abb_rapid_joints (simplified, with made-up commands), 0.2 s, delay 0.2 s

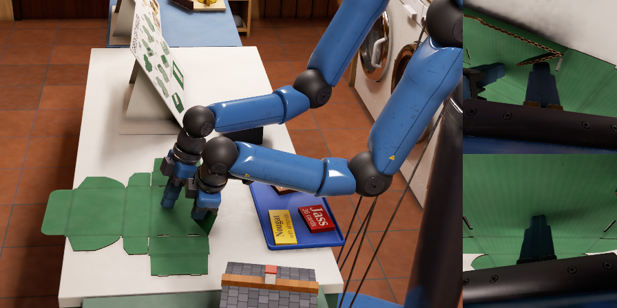R joints -24 24 69 -3 -74 10, 613 4 19, 33 8 -94, -24 97 0, 0. L joints -4 13 92 21 -93 8, 549 103 54, 16 -37 -92, 3 93 -37, 0. Torso joints 714. Base. Camera 661 1436 1017, -12 -85 -51, -99 12 3
T_ROB_R: MoveAbsJ [-23.6,24.5,69.4,-3.4,-74.2,9.9], v10, fine, tool0;
T_ROB_R: g_MoveTo 0.0;
T_ROB_L: MoveAbsJ [-4.1,13.1,91.5,20.7,-92.8,7.7], v10, fine, tool0;
T_ROB_L: g_MoveTo 0.0;
Set_torso [713.9];
Set_base [0.0,0.0,0.0];

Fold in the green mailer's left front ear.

T_ROB_R: MoveAbsJ [-23.5,24.8,66.8,-3.1,-72.9,9.9], v60, fine, tool0;
T_ROB_L: MoveAbsJ [-5.3,10.3,92.9,24.2,-90.9,9.2], v80, fine, tool0;
